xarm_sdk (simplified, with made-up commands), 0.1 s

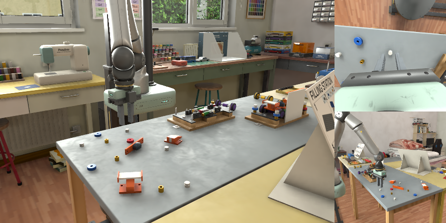R 370 -217 45, 0 0 -100, -17 98 1, 28. Camera 1189 -623 373, -77 56 -31, 58 81 0
arm.set_servo_cartesian([370.0, -217.1, 45.4, 179.7, -0.1, -169.9])
arm.set_gripper_position(219)

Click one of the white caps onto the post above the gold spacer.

arm.set_servo_cartesian([370.6, -216.3, 35.4, 179.7, -0.1, -169.9])
